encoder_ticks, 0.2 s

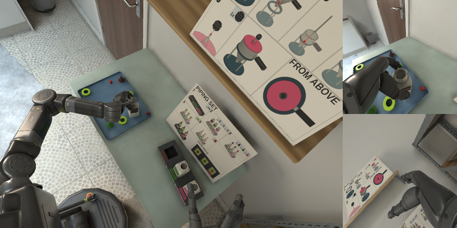R joints 69 -1 -2 121 11 -80 84, 531 -121 553, 63 77 11, 73 -63 26, 96, tips 15 -12 123, 21 106 124, 4 106 125, -13 107 122, -28 104 102. L joints 54 62 -45 114 29 -101 125, 521 415 114, 48 -5 -87, -11 -99 0, 75, tips 15 -2 124, 24 -92 125, 6 -92 126, -10 -41 66, -21 -39 59. Torso joints 237. Base. Camera 359 -83 1067, 30 34 -89, 88 -45 13
2835,2034,2023,3422,2177,1138,3007,96,15,-12,123,21,106,124,4,106,125,-13,107,122,-28,104,102,2660,2756,1534,3340,2377,895,3473,75,15,-2,124,24,-92,125,6,-92,126,-10,-41,66,-21,-39,59,237,0,0,2048

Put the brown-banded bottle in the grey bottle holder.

2835,2034,2023,3422,2177,1138,3007,96,15,-12,123,21,106,124,4,106,125,-13,107,122,-28,104,102,2653,2754,1532,3334,2370,903,3476,75,15,-1,124,24,-92,125,6,-92,126,-10,-41,65,-21,-39,59,237,0,0,2048
